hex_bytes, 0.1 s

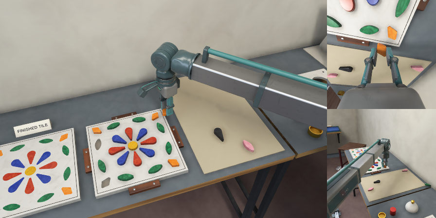R -14 713 727, 0 100 0, -51 0 86, 24. Base. Camera 780, -3 70 71, 100 4 0

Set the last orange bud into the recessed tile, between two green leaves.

93177E8017FF8007E7DAB800800800
